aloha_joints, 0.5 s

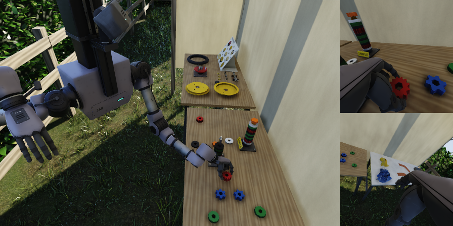R joints 50 98 125 -76 96 -145, 288 -346 1393, 0 0 -100, 100 0 0, 96, tips 15 -12 123, 26 105 124, 5 106 125, -16 106 122, -40 102 103. L joints 22 -1 65 -36 -61 100, 622 339 871, 44 -12 -89, -18 -98 5, 32, tips 13 -14 124, 23 -78 126, 5 -43 68, -11 -40 61, -27 -37 55. Torso joints 541. Base. Camera 883 -375 1867, -56 55 -62, 70 71 0
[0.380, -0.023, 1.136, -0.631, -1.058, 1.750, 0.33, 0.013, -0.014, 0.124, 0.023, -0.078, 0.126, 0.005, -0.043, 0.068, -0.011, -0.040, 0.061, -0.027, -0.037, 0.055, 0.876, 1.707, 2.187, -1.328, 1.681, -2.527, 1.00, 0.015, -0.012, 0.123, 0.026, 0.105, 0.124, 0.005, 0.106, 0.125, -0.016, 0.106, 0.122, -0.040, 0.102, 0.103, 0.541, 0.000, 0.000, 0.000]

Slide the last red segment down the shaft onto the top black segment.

[0.332, 0.100, 1.629, -0.287, -1.328, 1.282, 0.17, 0.017, -0.033, 0.122, 0.021, -0.059, 0.122, 0.005, -0.044, 0.064, -0.012, -0.042, 0.056, -0.027, -0.039, 0.052, 0.875, 1.708, 2.187, -1.328, 1.679, -2.528, 1.00, 0.015, -0.012, 0.123, 0.026, 0.105, 0.124, 0.005, 0.106, 0.125, -0.016, 0.106, 0.122, -0.040, 0.102, 0.103, 0.541, 0.000, 0.000, 0.000]
